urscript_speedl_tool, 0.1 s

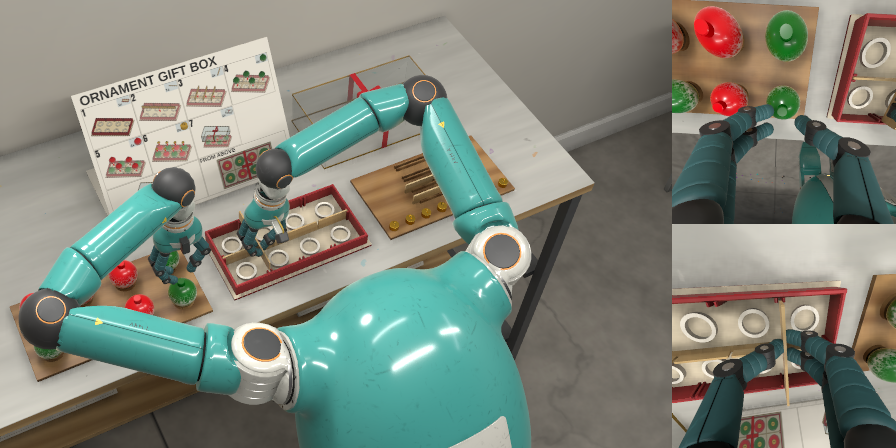R -75 1480 1103, -13 99 0, -87 -12 -48, 0, tips 0 -7 145, 12 7 146, -12 7 146. L -219 1432 1004, -3 100 -1, 88 3 47, 23, tips 0 21 145, 12 -19 147, -12 -19 147. Base. Camera 1543, 4 79 62, 100 -5 0

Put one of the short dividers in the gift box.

speedl(in_tool([0.005, 0.003, 0.013, 0.00, 0.00, 0.00]), a=5) # right
rq_move(255) # right
set_thumb([0.000, 0.000, 0.000]) # right
set_index([0.000, 0.000, 0.000]) # right
set_middle([0.000, 0.000, 0.000]) # right
speedl(in_tool([0.000, 0.000, 0.000, 0.00, 0.00, 0.00]), a=5) # left
rq_move(210) # left
set_thumb([0.000, 0.000, 0.000]) # left
set_index([0.000, 0.000, 0.000]) # left
set_middle([0.000, 0.000, 0.000]) # left
set_base([0.000, 0.000, 0.00])
